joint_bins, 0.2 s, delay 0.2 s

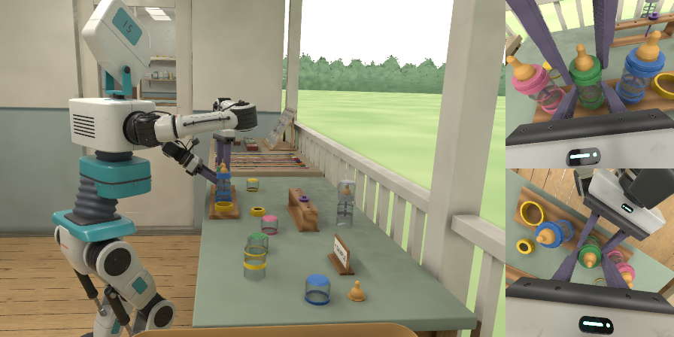R joints 101 43 -92 107 -80 93 -96, 432 -174 133, 0 0 -100, 33 94 0, 56. L joints 78 6 -102 113 19 -68 83, 431 -173 67, 62 -54 -57, -66 -75 0, 55. Torso joints 327. Base. Camera -668 -1393 493, 71 67 -21, 69 -72 2

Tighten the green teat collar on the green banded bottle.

131 128 124 128 130 126 211 100 128 128 128 128 128 128 128 97 128 128 128 128
